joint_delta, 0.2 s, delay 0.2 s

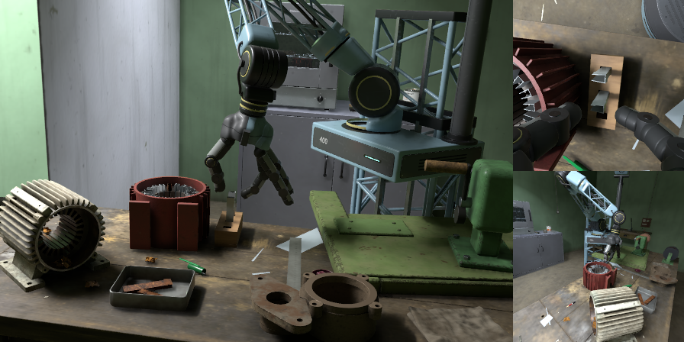R joints 43 48 77 133 -73 63 -66, 529 94 123, 12 -16 -98, -83 53 -19, 36, tips 0 -31 176, 30 124 157, 0 29 178, -30 125 157. Torso joints 475. Camera 1069 1130 505, -48 -83 -28, -87 49 5

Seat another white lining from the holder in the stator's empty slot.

R460511455492479505526482t500510500i500500500m500490499r500499500
